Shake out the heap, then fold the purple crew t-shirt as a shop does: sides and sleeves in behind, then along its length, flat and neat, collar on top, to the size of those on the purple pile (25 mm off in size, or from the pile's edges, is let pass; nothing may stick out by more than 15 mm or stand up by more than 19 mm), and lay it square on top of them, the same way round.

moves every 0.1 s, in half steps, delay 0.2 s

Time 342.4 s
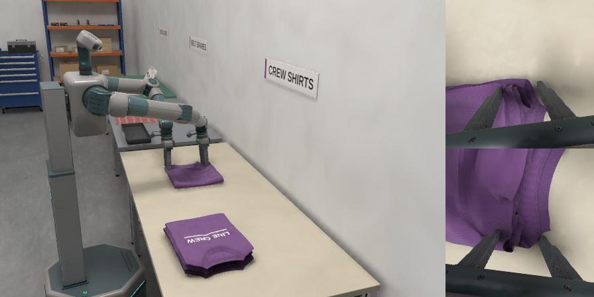C521 R472748846509599495467507594084e446648773 L418747827502600493467507594074e382638897

R501502493500500500490 L500502496
R500502491503500501494 L501500493502500499491
R501504490503500501500 L502500492
R500502488503500501492 L501500490502500499494
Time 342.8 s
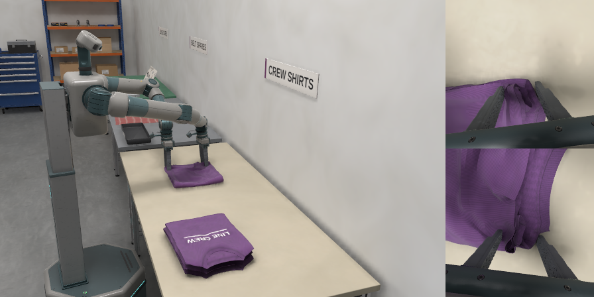C521 R472748846509599495467508594074e446648773 L418747827502600493467508594066e382638897

R502502487 L501500490
R500504488500500500494 L501502490500500500492
R502504487 L501502490
R500502488500500500492 L502502492500500500495
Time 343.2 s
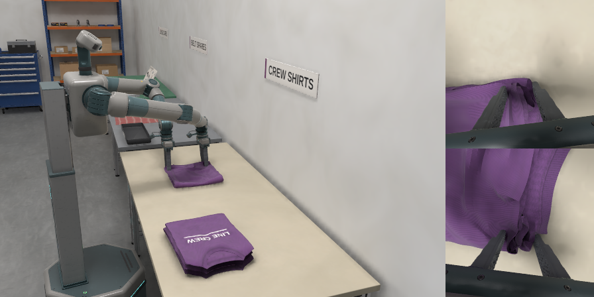C521 R473748844509599495467507594061e447647771 L418747825503600493467507594054e383639896

R502502487 L502500492
R500502488503500501494 L502502492501500502493
R502504487 L501502490
R502504487503500501492 L501502490500500500494
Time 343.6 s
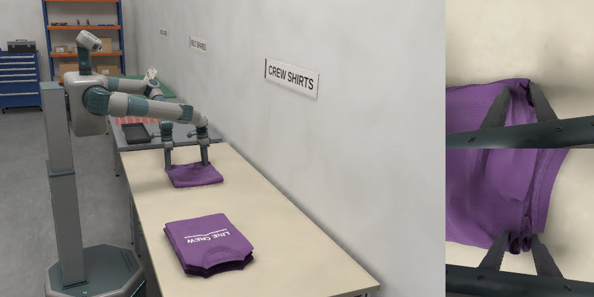C521 R473748843509599495467508594047e448647770 L419747824503600493467507594041e384639895

R502502487 L501502490500500500500
R501502490500500500493 L500502491500500500494
R503502489 L501502490
R501504490500500500491 L501502490500500500493
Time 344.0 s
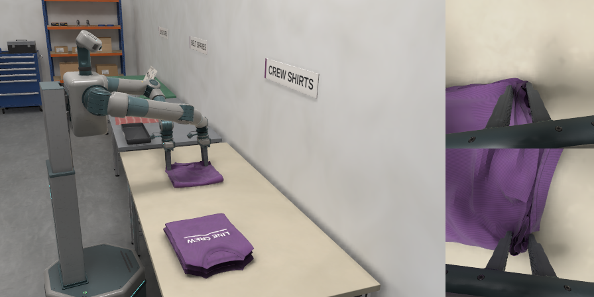C521 R474747841509599496467507594033e449647768 L419747823503600493467507594028e384639894

R502504487 L501504490
R502504487501500502492 L500504491500500500493
R503504485 L500502491
R501504486500500500493 L501502490500500500494
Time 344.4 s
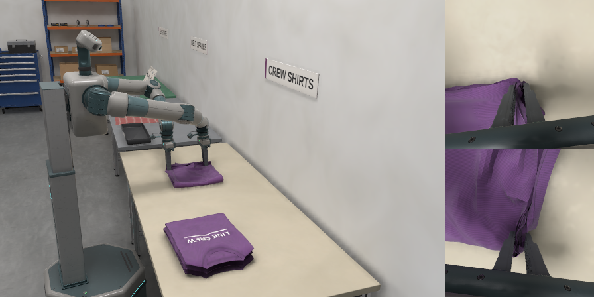C521 R474747840509599495467507594020e449646767 L420747822503600493467507594017e385639893

R501504486 L501502490
R501506486500500500495 L500504488
R503506485500500500495 L500504488
R502504487500500500495
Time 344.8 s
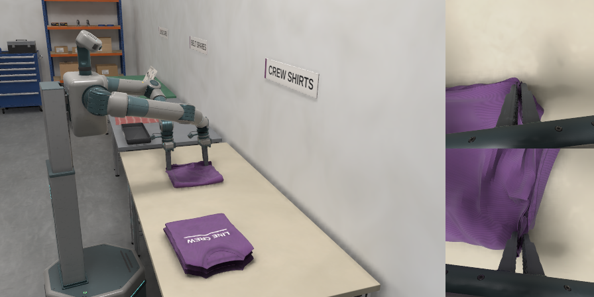C521 R475747839509599496467507594011e450646765 L420747820503600493467507594008e386640892

L499502494
hold
L498502497
hold
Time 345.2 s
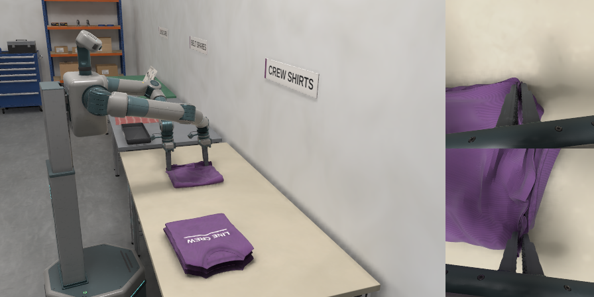C521 R475746837509600496467507594009e451645764 L421747819503600493467507594008e386640891

L498504497
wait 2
R501500493 L498498497501500502500
R501492493 L498490497
R501480490503502501500 L499478494
R501470490 L501468493504500503500
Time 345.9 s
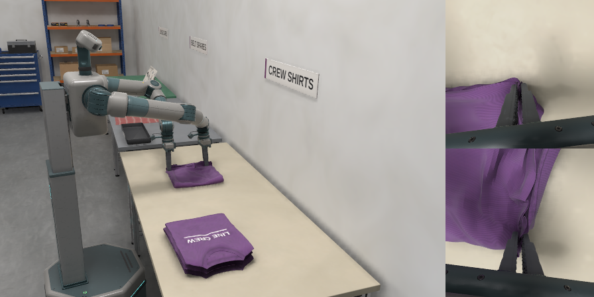C521 R475746837509599496467507594009e451645764 L421747819503600494467507594008e387640891

R501462490504500503500 L500458491
R501458493504500503500 L500456491504500503500
R501456493505500502500 L500454491504500503500
R501456493 L500456491504500503500
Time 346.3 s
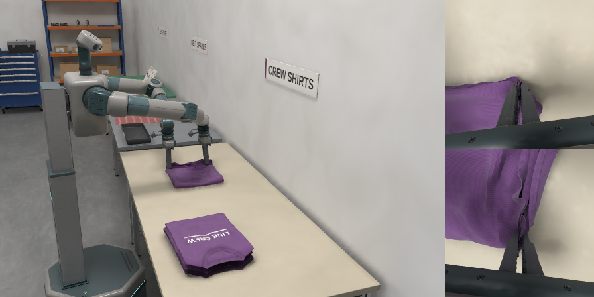C521 R476742836508600497467506594009e453643761 L421742818502600495467505594008e388637890

R501454493505500502500 L500456491505500502500
R502454492 L501456493
R501456493504500503500 L500456491504500503500
R501458493504500503500 L501456493504500503500
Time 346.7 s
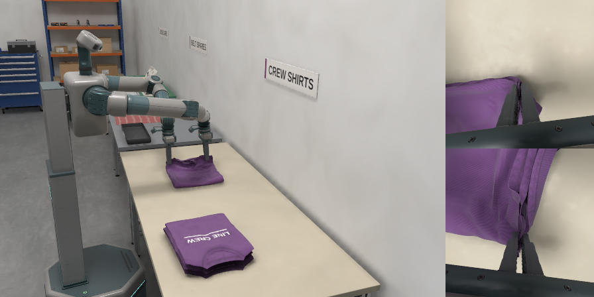C521 R476735835508600500467503594009e455638757 L421735817501600497467503594008e389632889

R501462493 L500464496
R499470494 L498472497503500501500
L499482498
hold
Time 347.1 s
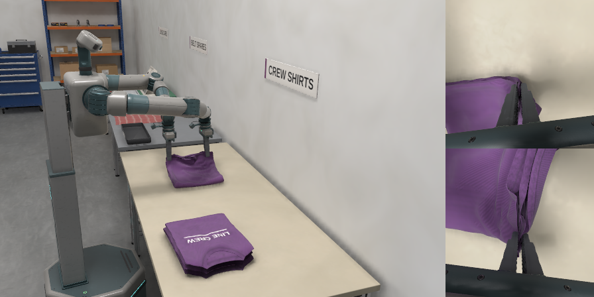C521 R477728834507600501467501594009e457635753 L421729816500600499467501594008e391627887

hold
hold
R498496501502500499500
hold
hold
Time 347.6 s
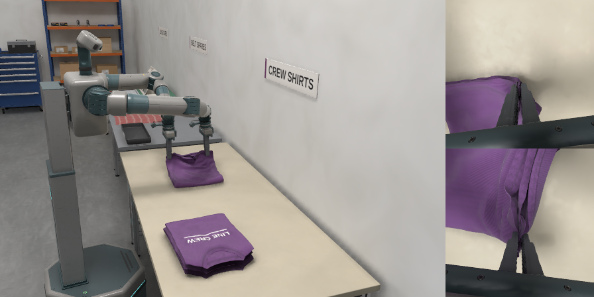C521 R477727834506600501467501594009e457633753 L422727816500600500467500594008e391626887

R497498499
hold
R498492497 L498492497
R499482494503500501500 L499482494503500501500
R501468490505500502500 L500468488505500502500
R501456486506500503500 L502458483506500503500
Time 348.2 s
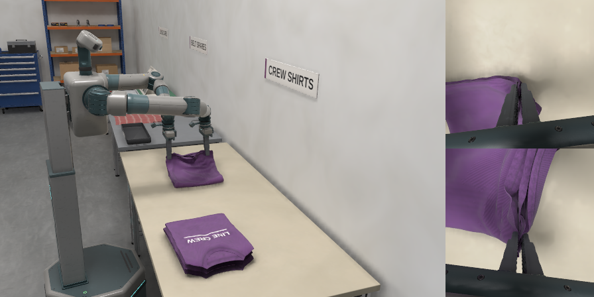C521 R477727834507600502467500594009e458633752 L422727816500600500467500594008e391626887

R502446483508500502500 L503448480508500502500
R501442481508500502500 L504442479508500502500
R501438481508500502500 L504438479508500502500e516450468
R501436481509500504500 L504436479508500502500e518452462
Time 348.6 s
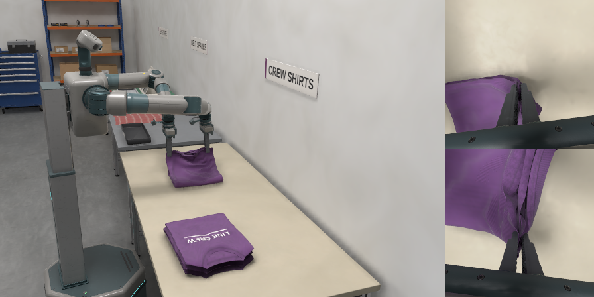C521 R477721832506600505467497594009e459630748 L422722814498600503467497594008e393622884

R501436481509500504500 L503436480509500504500
R503436480509500504500 L503436480509500504500
R503438480509500504500 L504436479508500502500
R501438481509500504500 L503438477508500502500
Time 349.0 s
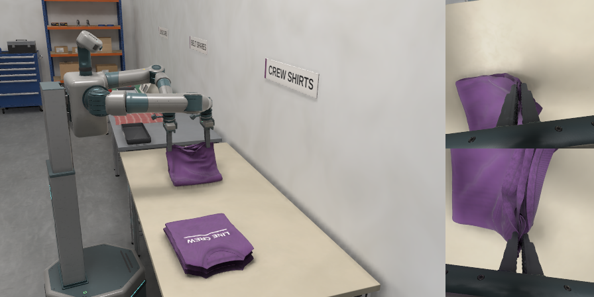C521 R478711829504599510467492594009e461625740 L423712810497600507467492594008e396613879

R501436481511500503500 L502436478508500502500
R499434482511498503500 L499436478511500503500
R496436481511498503500 L498436480511498503500
R495434482511498503500 L497436479512498505500
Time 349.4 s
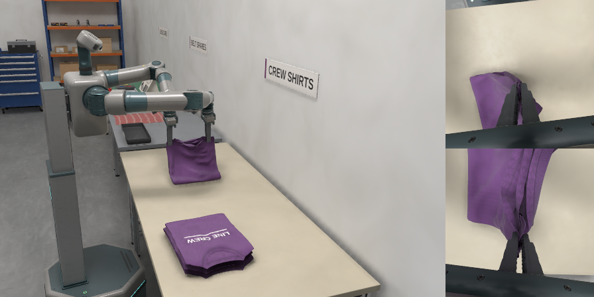C521 R479701826503599515468487594009e462621733 L424702807496599512467487594008e398607873

R496436481511498503500 L497436479512498505500
R495436482512498505500 L498436480512498505500
R494438481510498506500e499478462 L496436480511498503500
R492436482512498505500 L493438479511498503500
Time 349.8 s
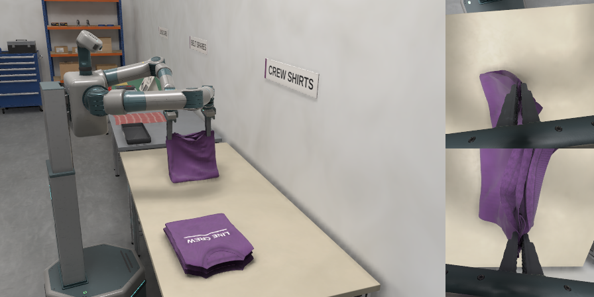C521 R479691823501598521467480592009e463617725 L424691803493598518467481592008e399600866

R486436483512498505500 L487440477512498505500e503458452
R480440484515498506500 L483440477515498506500
R474442482515496506500 L478444473515496506500
R470446483517494506500 L473446472517494506500
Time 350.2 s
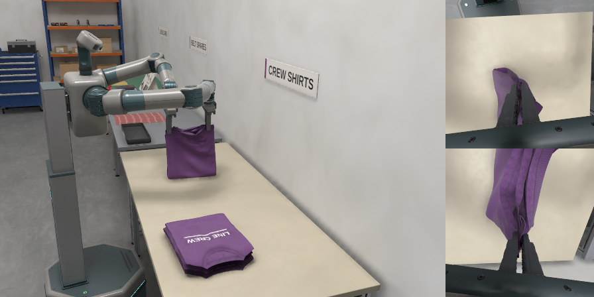C521 R478681819498596527466474591009e463613718 L424682800491597524466474591008e400593859

R465450483516494507500 L469450474517494506500
R463454484516494507500 L468452475517494506500
R465460487516494507500 L471460477515496506500
R472466491 L474468482512496505500
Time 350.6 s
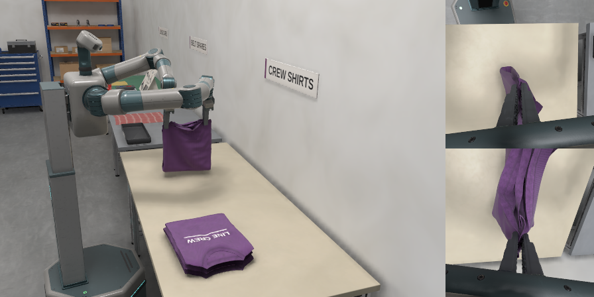C521 R474673816495593535465465587009e462612709 L421673795487594532465465587008e400587850

R481478495509496504500 L483480489
R487488498504498503500 L489488497
hold
hold
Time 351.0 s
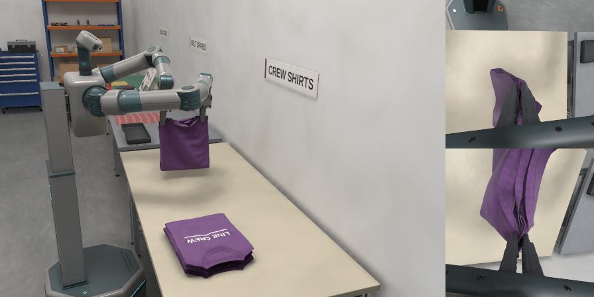C521 R469667814491591541464458584009e461612703 L417667792484591539464458584008e400583843

hold
hold
hold
hold
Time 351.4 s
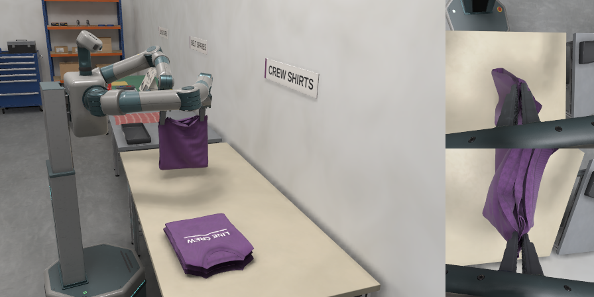C521 R469667814490590542464458583009e461612703 L416667792483591539464458583008e400583843

R497496504
L497498502
R496496505
hold
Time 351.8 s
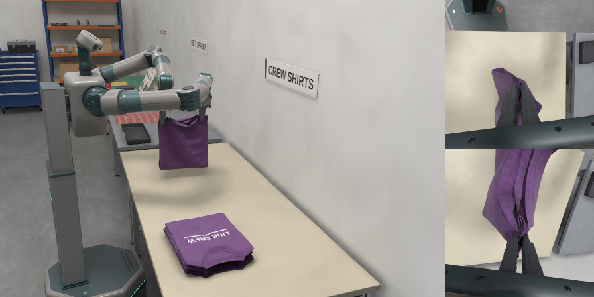C521 R469667814490590542464458583009e461612703 L416667792483591539464458583008e400583843

hold
hold
hold
hold
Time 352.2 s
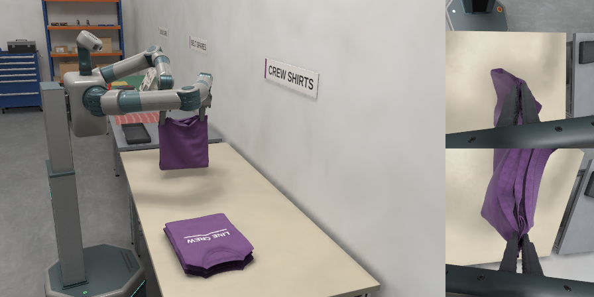C521 R469667815490590542464458583009e461612703 L416667792483591539464458583008e400583843

hold
hold
R497498502 L497496502
L495496503
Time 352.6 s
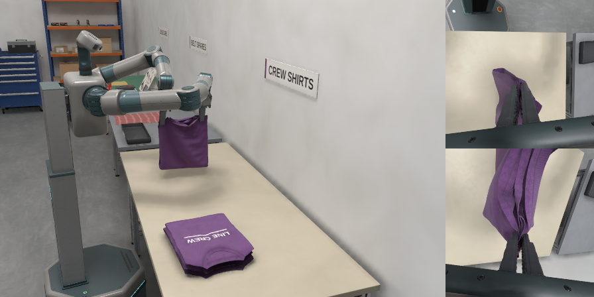C521 R469667815490590542464458583009e461612703 L416667792483591539464458583008e400583843

R496498505 L496496505 B500499500
L494498506 B500498500
R495498507 L495498507 B499497500
R495498507 L495500507 B499496501
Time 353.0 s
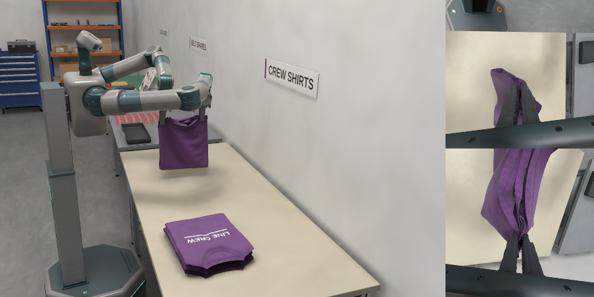C521 R469667815490590542464458583009e461612703 L416667792483591539464458583008e400583843

R493496508 L493498508 B499495501
R492496511 L492498511 B499495500
R493498513 L493498513 B499495500
R492498514 L493498516 B499494501
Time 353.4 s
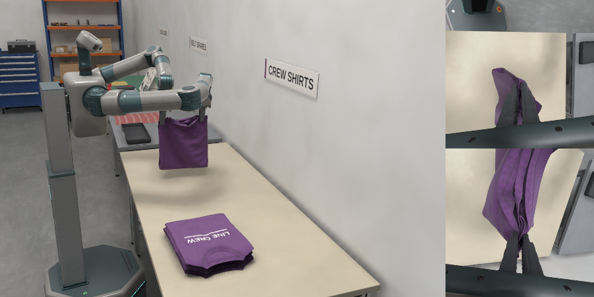C521 R469667815490590542464458583009e462612703 L416667792483591539464458583008e400583843

R493498516 L493498516 B499494501
R493496516 L493498516 B499493501
R493496516 L491498517 B499492501
R492496518 L490498519 B499491501
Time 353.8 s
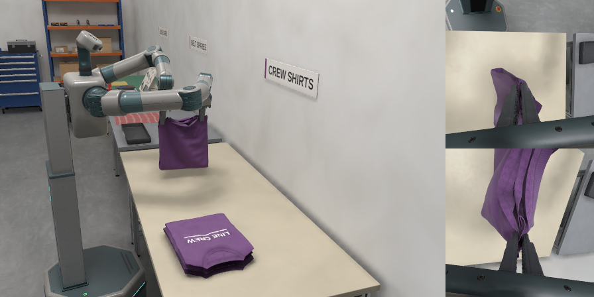C521 R469667815490590542464458583009e463612703 L416667792483591539464458583008e400583843

R492498518502502499500 L491498521 B498491501
R489498522 L489498522 B498491501
R489498525e501492522 L489498525 B498490501
R489496525e501494522 L489498525500502500500 B499490501
